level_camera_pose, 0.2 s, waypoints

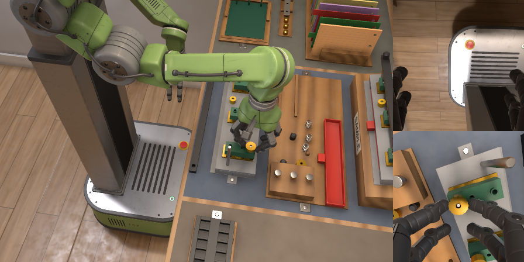R 135 800 515, 0 100 -1, -90 0 44, 22, tips 18 -19 147, 18 20 147, -18 19 146, -18 -19 146. L -74 1090 954, 0 100 0, -16 0 -99, 126, tips 18 74 147, 18 -74 147, -18 -74 147, -18 74 147. Base. Camera 1692, -1 83 56, 100 1 0
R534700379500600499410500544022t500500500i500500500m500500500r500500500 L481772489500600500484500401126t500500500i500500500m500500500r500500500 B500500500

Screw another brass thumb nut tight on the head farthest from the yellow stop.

R536700377499600499453500588003t501525488i500465482m500466482r500534482 L482773489
